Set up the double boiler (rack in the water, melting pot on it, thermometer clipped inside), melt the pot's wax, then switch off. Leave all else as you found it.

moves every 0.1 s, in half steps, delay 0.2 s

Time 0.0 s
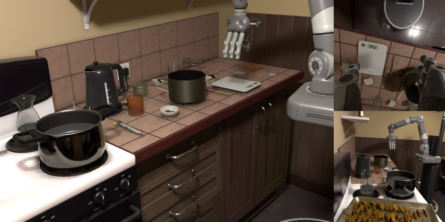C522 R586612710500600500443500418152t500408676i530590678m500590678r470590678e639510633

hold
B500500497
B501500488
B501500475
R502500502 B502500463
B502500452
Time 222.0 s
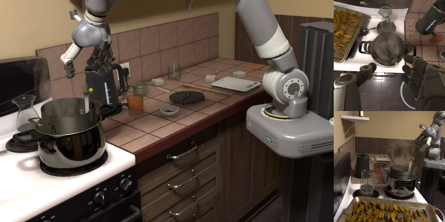C522 R433578539465587535571500570069t500453676i530545678m500546678r470545678e550517546

hold
hold
hold
hold
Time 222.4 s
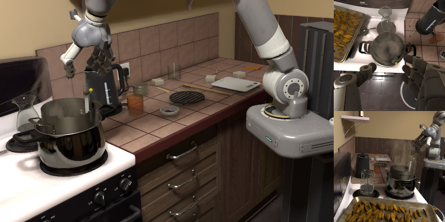C522 R433578539465587535571500570069t500453676i530545678m500546678r470545678e550517546

hold
hold
hold
hold
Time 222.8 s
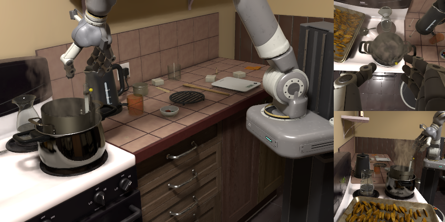C522 R433578539465587535571500570069t500453676i530545678m500546678r470545678e550517546

hold
hold
hold
hold
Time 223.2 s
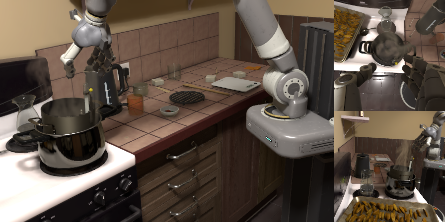C522 R433578539465587535571500570069t500453676i530545678m500546678r470545678e550517546

hold
hold
hold
hold
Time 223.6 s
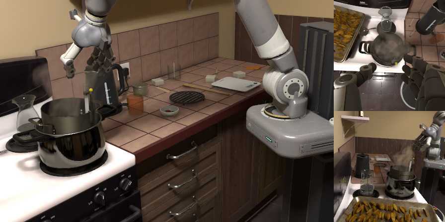C522 R433578539465587535571500570069t500453676i530545678m500546678r470545678e550517546

hold
hold
hold
hold
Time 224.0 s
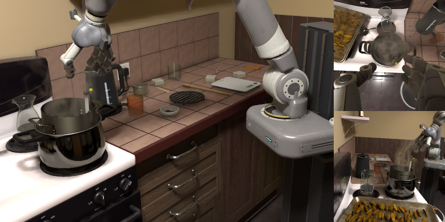C522 R433578539465587535571500570069t500453676i530545678m500546678r470545678e550517546

hold
hold
R508516488504496497500t500504500i500496500m500496500r500496500e498502502
R516538473509492494500t500512500i500488500m500488500r500488500e497502496
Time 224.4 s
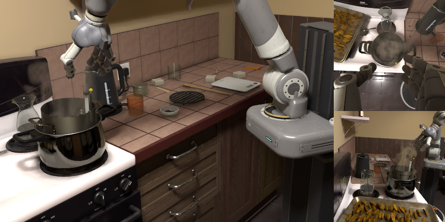C522 R433578539465587535571500570069t500453676i530545678m500546678r470545678e550517546

R524558460512486490500t500512500m500488500r500488500
R530572446516482485500t500512500i500488500m500488500r500488500
R535580443518482485500t500512500i500489500m500489500r500489500
R537584441518482485500t500508498i500496499m500496499r500496499
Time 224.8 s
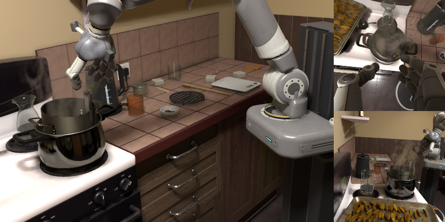C522 R439592529469586540562486577045t500465676i530533678m500533678r470532678e549517544

R537584441518482485500t500503500i500498500m500498500r500497500
R535584443518482485500t500506498i500498499m500497499r500497499
R535584445518480485500t500514496i500492499m500492499r500492499
R538586449518478485500t500501500i500500501m500500501r500499500
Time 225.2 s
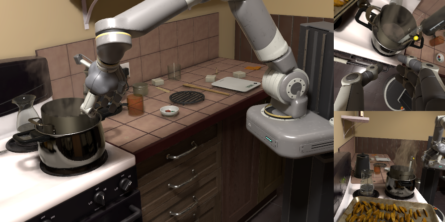C522 R446608518472583547550471582035t500471676i530529678m500529678r470528678e545521536

R539588455520478485500t500508498i500496499m500496499r500496499e472528464
R540588461522478484500t500494502i500501501m500501501r500502501e469534463
R539588467521478482500
R538584471522476484500
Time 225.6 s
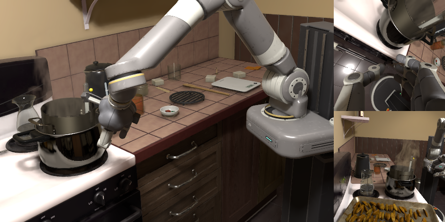C522 R455630507473578556529451582025t500477674i530525678m500525678r470524677e539527528

R537580478522476486500
R537578482522476486500
R538576487522476486500
R537572492522476486500
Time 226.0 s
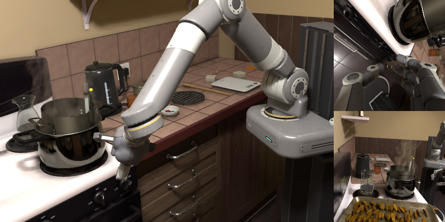C522 R462646503471572563510437577030t500473675i530526678m500526678r470525678e535535517

R536568496522476486500
R534564496522478486500
R532558499522478488500e490540463
R533554503524476488500
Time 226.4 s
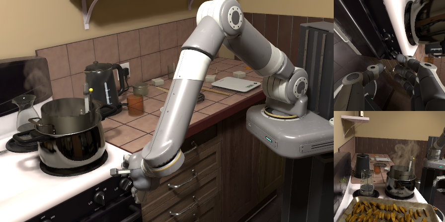C522 R470661502466564569490424564030t500473675i530526678m500526678r470525678e533544508

R532550507524476488500
R532544509524476488500
R530538511525478490500
R527536514525478490500
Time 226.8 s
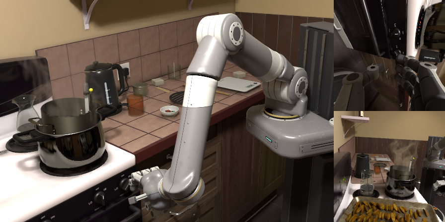C522 R477672503458553573472416546030t500473675i530526678m500526678r470525678e532552499

R523534516525478490500
R519530519525476490500
R514524522525476492500
R509522527525478492500
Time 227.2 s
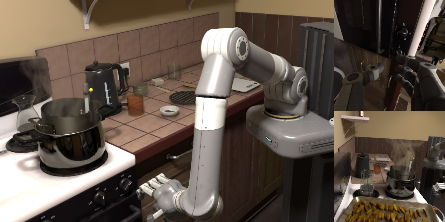C522 R482679507449543575459411523030t500473675i530526678m500526678r470525678e534559491

R501518530527478491500
R495516531527478493500
R490512536527480493500
R484508539528478495500
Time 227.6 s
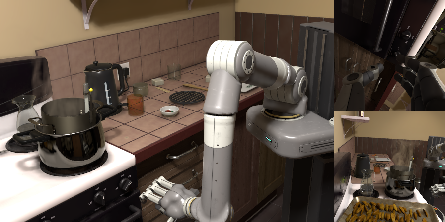C522 R482683513439531573452412497030t500473675i530526678m500526678r470525678e537566485

R481504542528478495500
R479504542528478495500e500532486
R477504544528478495500
R473504547528480495500
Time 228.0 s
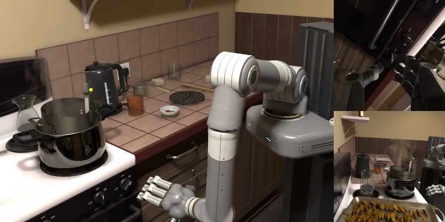C522 R478684522428519567452418471030t500473675i530526678m500526678r470525678e538573481

R459502556518486497500
R445500562508494499500t500503500i500497500m500497500r500497500
R449500557504498499500t500504499i500497499m500497499r500497499
R460500541t500502500i500497500m500497500r500497500
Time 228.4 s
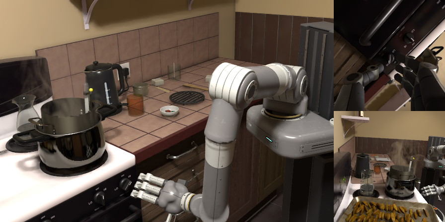C522 R469684534422511561453424454029t500473675i530525678m500525678r470525678e535579481

R472500529t500505499i500497499m500497499r500497499
R478500524t500511496i500494498m500494498r500494498
R488500512t500501500i500499500m500499500r500499500
R496498503t500497502i500501501m500502501r500502501
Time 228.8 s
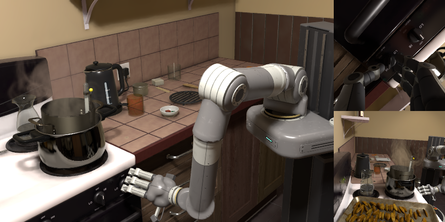C522 R461685541421511561454425453020t500478674i530521677m500521677r470521677e530581484

R500498500
Rt500501502i500497501m500497501r500497501
Rt500504500i500496500
Rt500505500i500495500m500495500r500495500
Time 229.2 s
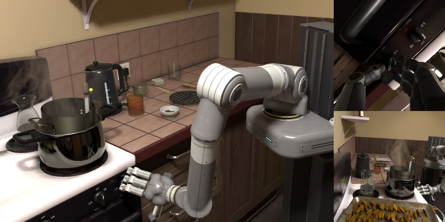C522 R461684542421511561454425454020t500477676i530520678m500521678r470521678e530580485

Rt500506500i500495500m500494500r500494500
Rt500501500i500499500m500499500r500499500
Rt500507498i500496499m500496499r500496499
Rt500514494i500493497m500492497r500493497
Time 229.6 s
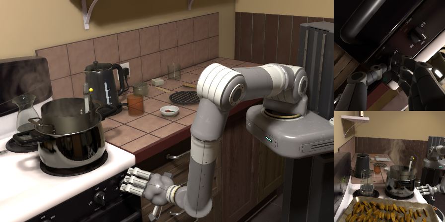C522 R461684542421511561454425454011t500482676i530516678m500516678r470516678e530580484

Rt500518491i500491496m500490496r500490496
R500500500t500516493i500492497r500493497
Rr500496499
Rt500514494r500499500
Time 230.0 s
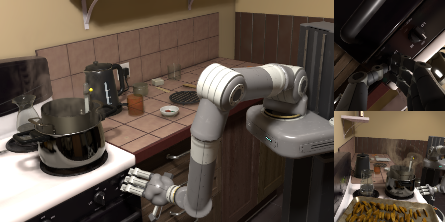C522 R461684542421511561454424454006t500485675i530514677m500514677r470507675e530581485

hold
Rt500513495
R500498498501500496500t500512495i500494498m500493498r500501501
R500498498507500491500
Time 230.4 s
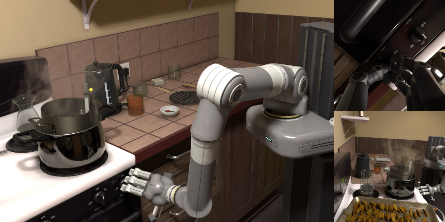C522 R461684542421511561454424454006t500485675i530514677m500514677r470507675e530581484

R498498498514500486500t500511495i500495498
R497498496519500481500t500510496r500501500
R497498496521500478500m500494498
R497498496522500476500t500509496r500501500
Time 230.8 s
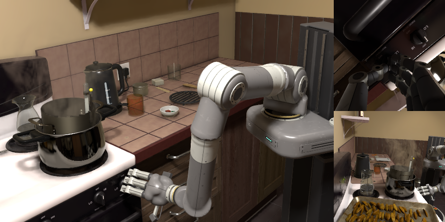C522 R461684542422513562447434447006t500485675i530514677m500514677r470508676e531579484

R497500494524500476500
R495500495524500476500
R495500495524500474500
R497500494524500474500
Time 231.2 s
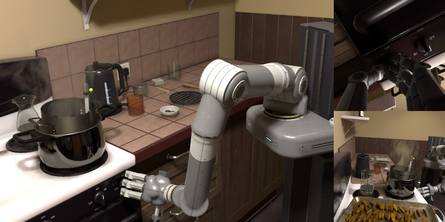C522 R460684541425515565436458436006t500485675i530514677m500514677r470508676e532578484

R497500494524500476500
R495500495524500476500
R497500496522500474500
R497500496522500474500
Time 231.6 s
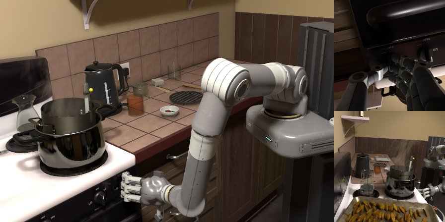C522 R459683540428516568430483430006t500485675i530513677m500514677r470508676e533577483

R497500496522502476500
R497500496523500478500
R497500496519500481500
R497500496514500486500t500512495i500493498m500494498r500499500
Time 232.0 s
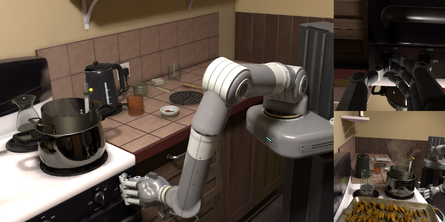C522 R459683540431517571429507430007t500484675i530515677m500514677r470508676e534577483

R498500498509500492500t500513495i500491498
R498500498506500497500t500514494
Ri500490497
hold
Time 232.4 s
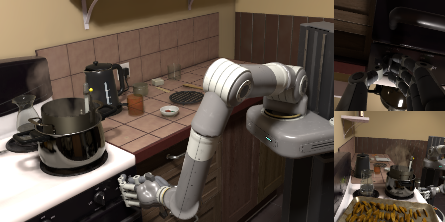C522 R459683539433517572430514430007t500483676i530516678m500513677r470508676e534577482

Rt500513495m500496499
Ri500491497
hold
Rt500507498i500495499m500498499
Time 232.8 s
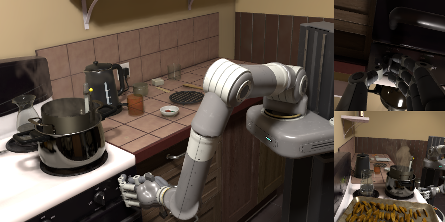C522 R459683539433517572429514430007t500483676i530516678m500513678r470508676e534577482

Rt500501500i500500501m500500499
Rt500499500i500502500m500502500r500502500
Rt500498499i500503500m500503500r500503500
Rt500497499i500504499m500504500r500505500
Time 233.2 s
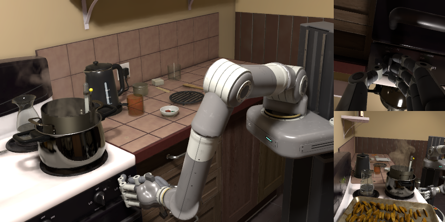C522 R459683539433517572430515430010t500481677i530518678m500514677r470508676e534577482

Rt500495499i500505500m500506500r500509501
Rt500495500i500502500r500509502
Rt500497500i500501500r500508502
Rt500499500m500502500
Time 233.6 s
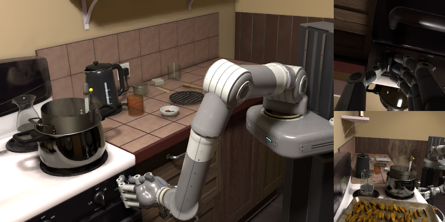C522 R458683539432517572430515430019t500477676i530522678m500519677r470516676e534577482

Rr500503501
R507500495t500496500i500504500m500505500r500506500
R516500487
R526498473t500492500i500508500m500509500r500509500
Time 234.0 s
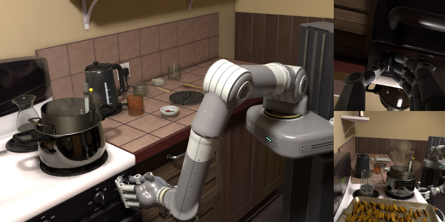C522 R459683539432517572430515431023t500476676i530522678m500522677r470521678e534577482

R538498461t500485500i500515500m500515500r500515500e518490489
R550494449t500479500i500521500m500521500r500522500
R559488441t500479500i500521500m500521500r500521500
R564484437t500485500
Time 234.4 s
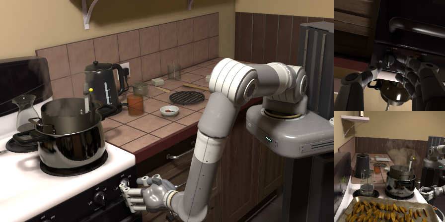C522 R467683531432517572430515430051t500462676i530536678m500536678r470536678e539575479

R562482437
R552486447
R538490463
R521494478
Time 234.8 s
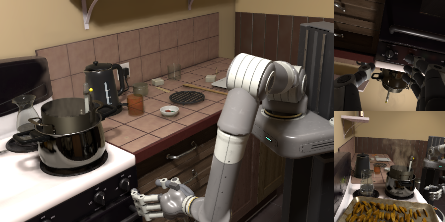C522 R480679517432517572430515430079t500448676i530550678m500550678r470550678e549571474

R507498491
hold
hold
hold
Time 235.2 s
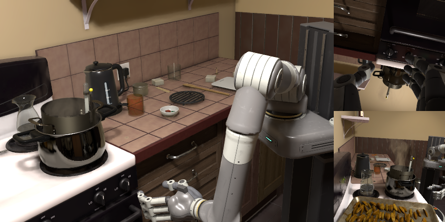C522 R483678514432517572430515430079t500448676i530550678m500550678r470550678e551571473

hold
hold
hold
hold
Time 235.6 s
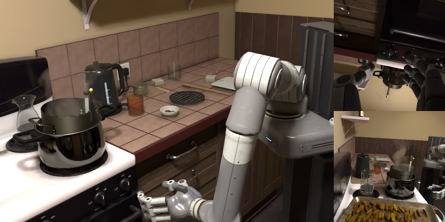C522 R483678514432517572430515431079t500448676i530550678m500550678r470550678e551571473

hold
hold
hold
hold
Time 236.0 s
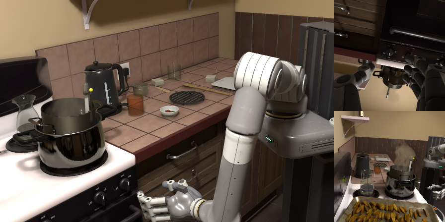C522 R483678514432517572430515430079t500448676i530550678m500550678r470550678e551571473

hold
hold
hold
hold
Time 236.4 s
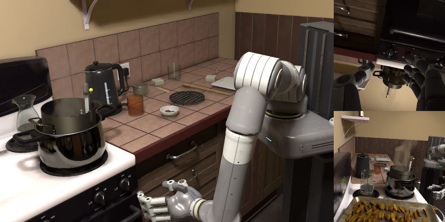C522 R483678514432517572430515430079t500448676i530550678m500550678r470550678e551571473

hold
hold
